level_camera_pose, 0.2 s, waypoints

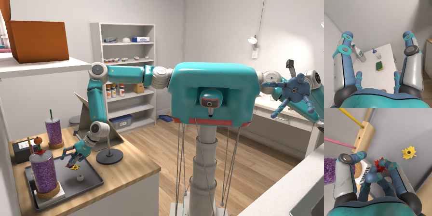R -426 586 856, -67 73 -16, 70 69 18, 11, tips 0 -41 123, 12 0 126, 0 -17 79, -12 0 126. L 375 185 613, -71 7 -70, -67 -34 66, 126, tips 0 73 123, 73 0 123, 0 -73 123, -73 0 123. Base. Camera 674, 0 34 94, 100 -1 0
R394646464433573484570569518011t500500500i500500500m500500500r500500500 L594546403429507430433466566126t500500500i500500500m500500500r500500500 B500500500

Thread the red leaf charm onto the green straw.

R387640474432573491572569512011i495500498r506500498
